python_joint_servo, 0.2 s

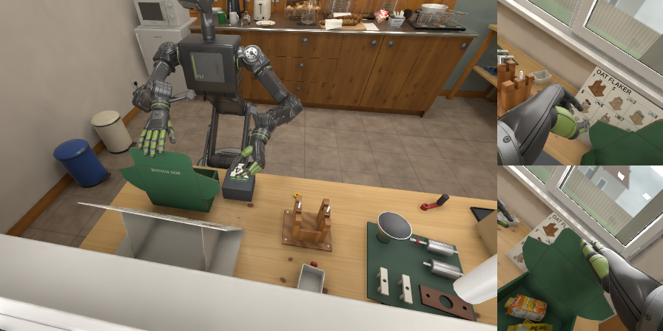R joints 69 6 -48 79 21 -71 36, 665 31 252, 39 12 -91, 88 24 41, 30, tips 56 104 74, 27 144 96, 4 153 102, -18 145 98, -40 124 84. L joints 48 44 -33 87 40 -42 92, 693 277 218, 59 -68 -43, -76 -65 0, 11, tips 15 -28 125, 15 -65 126, 6 -43 75, -10 -41 66, -22 -39 59. Torso joints 347. Base. Camera 1180 422 756, -69 -14 -71, -18 98 -2
right.servo_j([1.210, 0.101, -0.839, 1.383, 0.360, -1.246, 0.635])
right.gripper.move(0.030)
right.move_thumb(0.056, 0.104, 0.074)
right.move_index(0.027, 0.144, 0.096)
right.move_middle(0.004, 0.153, 0.102)
right.move_ring(-0.018, 0.145, 0.098)
right.move_little(-0.040, 0.124, 0.084)
left.servo_j([0.837, 0.771, -0.570, 1.513, 0.700, -0.727, 1.598])
left.gripper.move(0.011)
left.move_thumb(0.015, -0.028, 0.125)
left.move_index(0.015, -0.065, 0.126)
left.move_middle(0.006, -0.043, 0.075)
left.move_ring(-0.010, -0.041, 0.066)
left.move_little(-0.022, -0.039, 0.059)
torso.move(0.347)
base.move(0.000, 0.000, 0.000)

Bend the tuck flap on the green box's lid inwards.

right.servo_j([1.169, 0.127, -0.857, 1.471, 0.340, -1.280, 0.673])
right.gripper.move(0.029)
right.move_index(0.027, 0.143, 0.097)
right.move_ring(-0.017, 0.145, 0.097)
right.move_little(-0.040, 0.122, 0.085)
left.servo_j([0.840, 0.769, -0.572, 1.508, 0.703, -0.726, 1.595])
left.move_little(-0.021, -0.039, 0.059)
